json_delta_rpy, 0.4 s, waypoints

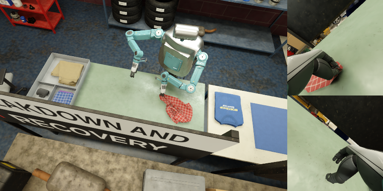R 478 -240 153, 5 1 -100, 99 16 5, 47, tips 15 16 124, 21 78 126, 4 78 125. L 435 85 25, 4 3 -100, -81 -59 -5, 0, tips 14 -48 121, 22 -53 125, 4 -49 123. Base. Camera 1263 366 1585, -40 -24 -89, -59 81 5

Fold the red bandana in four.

{"right": {"thumb": {"thumb_x": 0.1, "thumb_y": -0.3, "thumb_z": 0.0}, "index": {"index_x": -0.1, "index_y": -0.3, "index_z": 0.0}, "middle": {"middle_x": 0.0, "middle_y": 0.1, "middle_z": 0.0}}, "left": {"position": {"x": -0.7, "y": -3.2, "z": -1.1}, "rotation": {"roll": -0.2, "pitch": -0.4, "yaw": 4.8}, "thumb": {"thumb_x": 2.0, "thumb_y": -2.0, "thumb_z": -0.9}, "index": {"index_x": -0.9, "index_y": 5.0, "index_z": -3.0}, "middle": {"middle_x": 0.9, "middle_y": -2.2, "middle_z": 0.1}}, "base": {"forward": 0.0, "left": -0.2, "turn_left": 0.0}}
